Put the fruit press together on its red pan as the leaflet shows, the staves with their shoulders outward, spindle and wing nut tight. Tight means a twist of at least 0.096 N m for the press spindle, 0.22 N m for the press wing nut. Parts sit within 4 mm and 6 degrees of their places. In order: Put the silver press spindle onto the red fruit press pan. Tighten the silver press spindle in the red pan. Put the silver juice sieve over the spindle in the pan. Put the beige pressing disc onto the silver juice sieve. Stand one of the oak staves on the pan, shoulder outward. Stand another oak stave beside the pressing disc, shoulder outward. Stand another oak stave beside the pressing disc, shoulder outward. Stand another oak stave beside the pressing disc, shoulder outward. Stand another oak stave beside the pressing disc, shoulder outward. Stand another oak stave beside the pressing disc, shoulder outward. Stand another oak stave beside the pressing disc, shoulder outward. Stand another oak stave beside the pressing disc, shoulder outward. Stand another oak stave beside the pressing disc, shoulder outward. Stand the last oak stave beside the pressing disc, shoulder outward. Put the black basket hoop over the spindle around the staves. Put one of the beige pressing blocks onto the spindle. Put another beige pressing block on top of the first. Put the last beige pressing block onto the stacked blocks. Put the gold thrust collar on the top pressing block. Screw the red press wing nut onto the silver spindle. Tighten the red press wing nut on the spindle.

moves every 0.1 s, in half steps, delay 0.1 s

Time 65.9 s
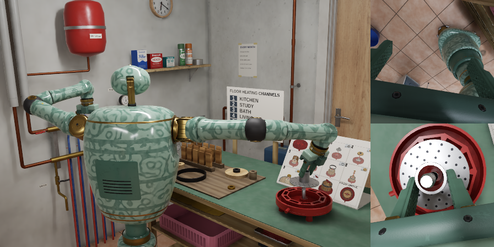C512 R623634607478591536585500552041e565572572 L367601727499600500598501479110e317558677

R500558498
R500530498
hold
hold
hold
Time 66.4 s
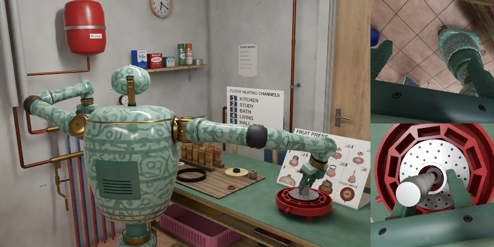C512 R623645606478591536586500552041e566579573 L367601727499600500598501479110e317558677

hold
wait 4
R498500500
R496504500
R498506500502500500500
R500508500
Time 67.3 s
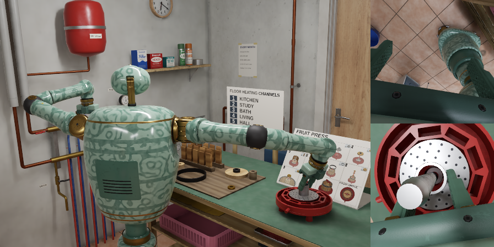C512 R623646606478591536586500552041e566579572 L367601727499600500598501479110e317558677

R500508500
R498508500
R498508500
R500506500
R500506500
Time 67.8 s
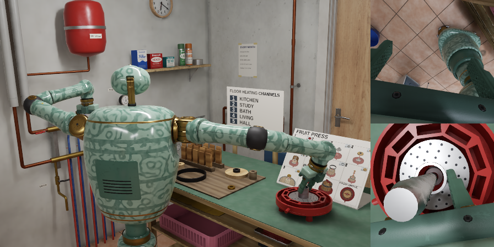C512 R623649607478591536586500552041e566580573 L367601727499600500598501479110e317558677

R500508498
R500508498
R500508500
R498508500
R498508500
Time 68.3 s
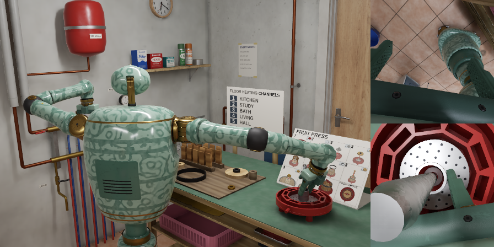C512 R623652606478591536586500552041e567582573 L367601727499600500598501479110e317558677

R500506500
hold
hold
hold
R498498500500500498517
hold
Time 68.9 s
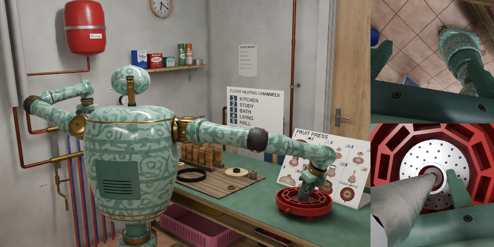C512 R623654607478591536586500552041e567582574 L367601727499600500598501479110e317558677

hold
hold
R500490498
R500474498
R500458500
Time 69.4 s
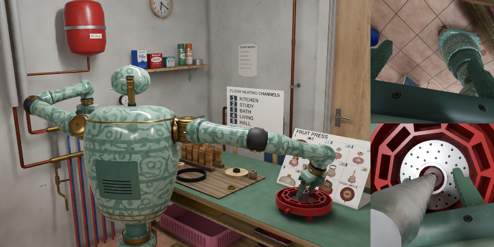C512 R623653607479591536586499552058e566582573 L367601727499600500598501479110e317558677

R498446500
R495434506
R489424517e493476489
R479434538500500502497e487480487
R466458567
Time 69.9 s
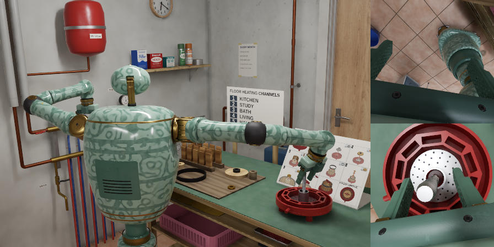C512 R622636608479591536585499552058e564575570 L367601727499600500598501479110e317558677

R455484584
R453500588
R451510588
R453518588e509518509
R453520590e513524515
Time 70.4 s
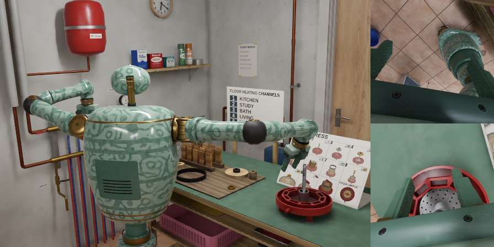C512 R610632630479591535586500552055e563574569 L367601727499600500598501479110e317558677

R451520590
R451520588
R451522588
R453520588
R453520590
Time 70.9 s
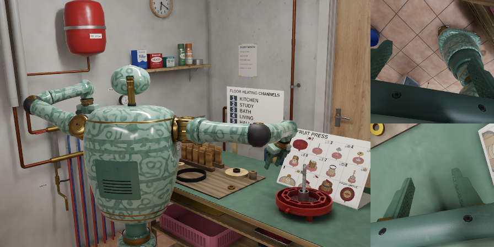C512 R597638654478591536585500552055e568578576 L367601727499600500598501479110e317558677

R453520586
R453522586
R453522588
R451520590
R453520588502498498500
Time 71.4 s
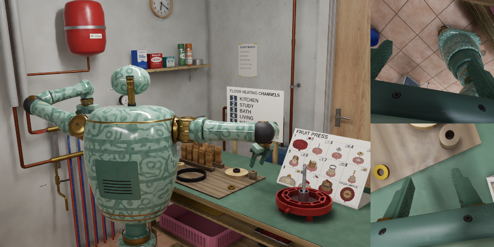C512 R583644679478591535585500552055e576580592 L367601727499600500598501479110e317558677

R453520588
R453520588
R453520586
R456518578
R467514563e500506566
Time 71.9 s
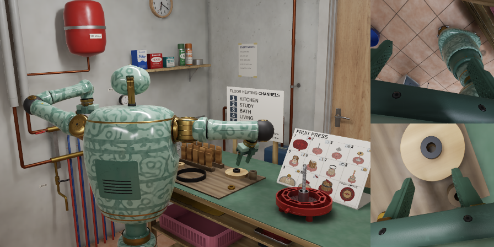C512 R570650703478591535585500553055e580583614 L367601727499600500598501479110e317558677

R479510540e498502546
R491502517e500498518
hold
hold
hold
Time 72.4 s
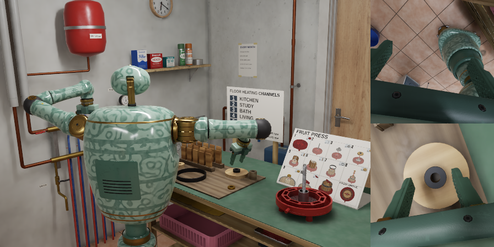C512 R565652713479591536585499553055e580584624 L367601727499600500598501479110e317559677

hold
hold
R502500498
hold
R502500500
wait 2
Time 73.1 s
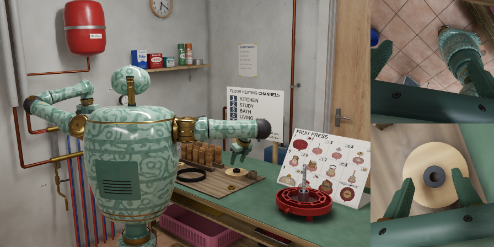C512 R565653713479591536585499553055e580584623 L367601727499600500598501479110e317558677

R502520498500500502500
R504542498
R502550500
R500546500
R500526498
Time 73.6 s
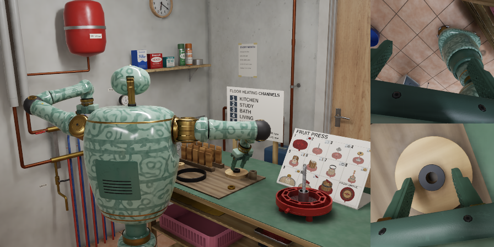C512 R566662713478591536585500553055e580586625 L367601727499600500598501479110e317558677

R502508498
R502500500500502500500
hold
hold
R502498502502500500460
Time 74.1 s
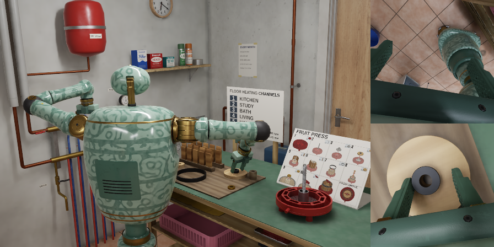C512 R566664712477591535585501552056e580587626 L367601727499600500598501479110e317558677

R502498502502500500460
R504500502500500498461
hold
hold
hold
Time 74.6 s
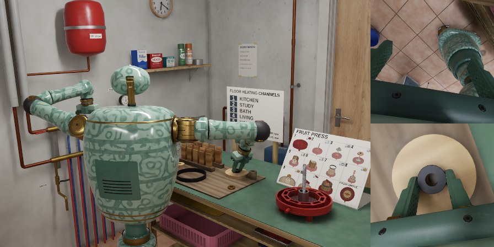C512 R566664712478591535585501552039e580587626 L367601727499600500598501479110e317558677

R502494502
R502472498502500500500
R503444492
R510420475
R521412460
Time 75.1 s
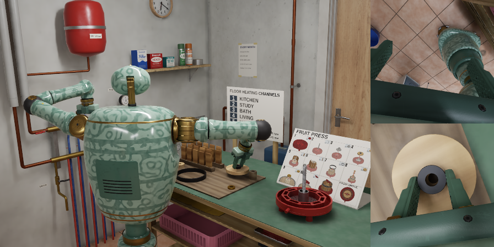C512 R567656711478591536585500552038e580585623 L367601727499600500598501479110e317558677

R531416443
R536428431
R540440422
R543448416
R545454412
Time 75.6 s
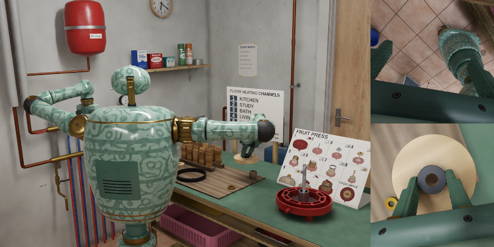C512 R576636693478590537585500552038e579581604 L367601727499600500598501479110e317558677

R545460410
R547464410
R547466410e475500438
R546464408498500502500e475502446
R546464408e476498454
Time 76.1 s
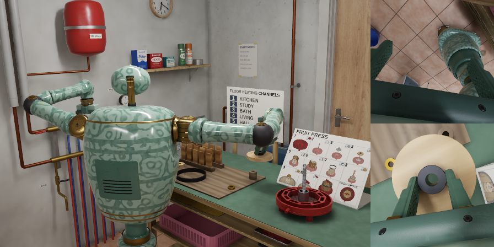C512 R589626669478590536585500552038e573580585 L367601727499600500598501479110e317558677

R546466408
R548466408
R547464410
R547464410
R547464410
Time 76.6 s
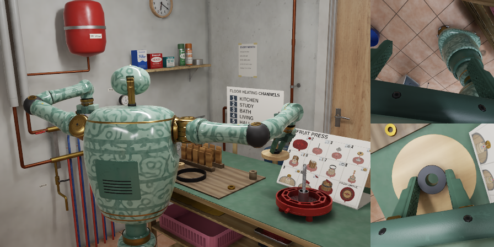C512 R603616644477590536585500552038e566577573 L367601727499600500598501479110e317558677

R547466410e487478485
R547466410
R548468408
R548476406
R547486410
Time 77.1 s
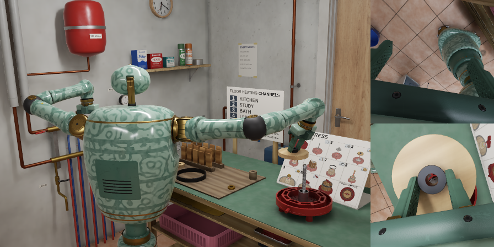C512 R616608619477590536585500552038e563569570 L367601727499600500598501479110e317558677

R534510433
R521528458
R508520481
R501504494
hold
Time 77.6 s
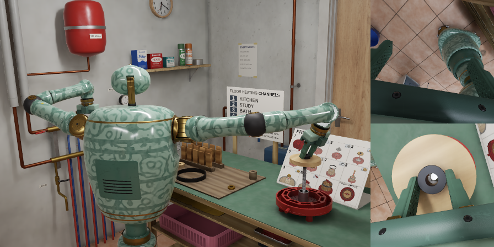C512 R623611606478591536585500552038e564567572 L368601727499600500598501479110e317558677

hold
R500498500
R500502502
R500504504
R498506504500500498500
R498506502
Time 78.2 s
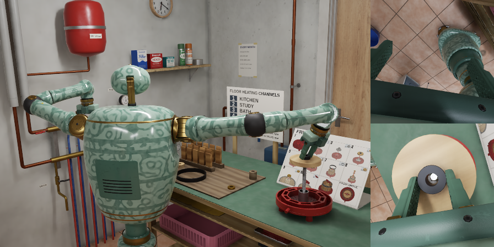C512 R623612607478591536585500552038e565567572 L367601727499600500598501479110e317558677

R498506500e498510496
R500506500e498512498
R500506500
R500506500
R498506500
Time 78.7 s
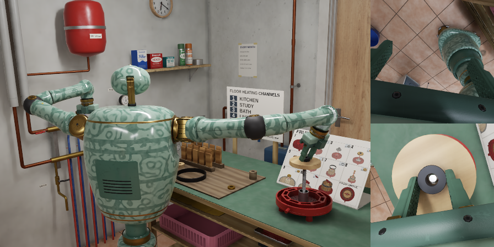C512 R623614607478591536585500552038e564569571 L367601727499600500598501479110e317558677

R498506500
R500502498
hold
hold
hold
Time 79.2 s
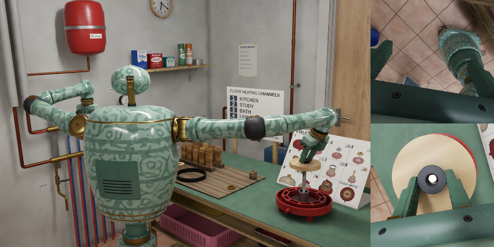C512 R623616607478591536585500552038e564570571 L367601727499600500598501479110e317558677

hold
hold
R498498500
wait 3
R498530500
R500562500
R500572500
R500570498
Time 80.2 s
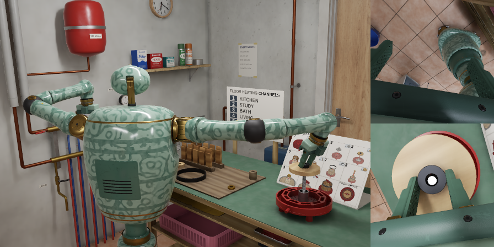C512 R623623607478591536585500552038e564573571 L367601727499600500598501479110e317558677

R500570498e498538498
R500566500
R500550500
R500528498
R500510498
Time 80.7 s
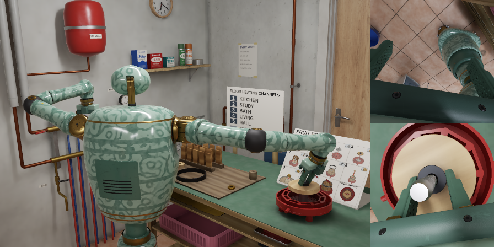C512 R623642607478591536585500552038e565582571 L368601727499600500598501479110e317558677

R500500500
hold
hold
R500500500500500498518
hold
hold
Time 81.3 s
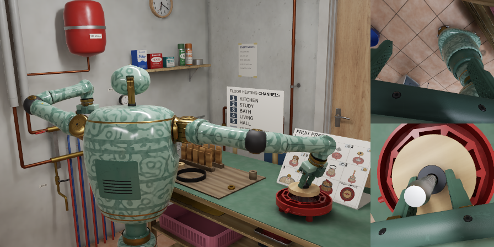C512 R623644607479591536585499552043e565583571 L367601727499600500598501479110e317558677

hold
R498494498
R498466498
R500434500
R498422500
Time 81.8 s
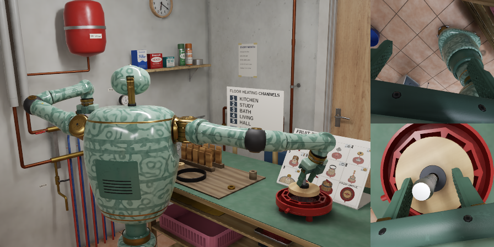C512 R623638607479591536585499552056e565581570 L367601727499600500598501479110e317558677

R498422500e500470500
R498422500e500470502
R500428502e501468506
R500454502
hold
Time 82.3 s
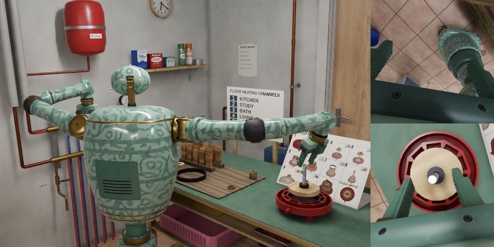C512 R623618607480591536585499552056e564572570 L367601727499600500598501479110e317558677

hold
hold
hold
R498498500
R493492509500504502472
R482480524500512502500
